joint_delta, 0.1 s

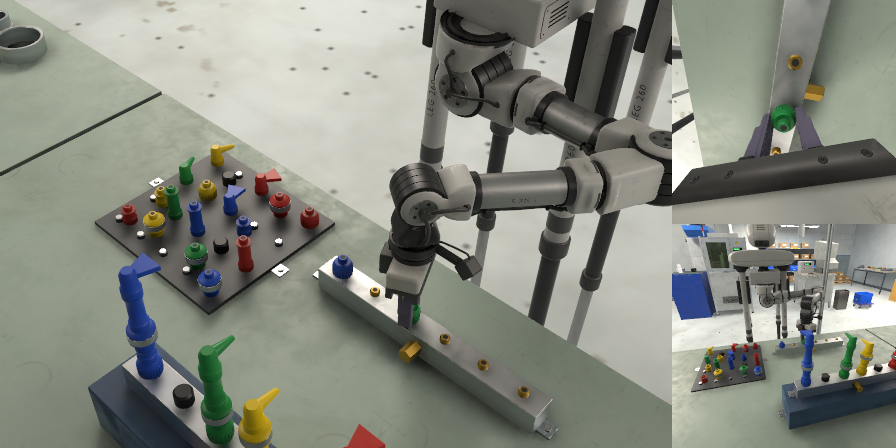R joints -87 95 83 125 82 94 29, 596 166 51, 0 1 -100, 92 40 0, 32. Torso joints 593. Base. Camera 1262 645 966, -54 -51 -67, -69 73 0

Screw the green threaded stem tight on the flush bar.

R502496498500500504569468 B500500500
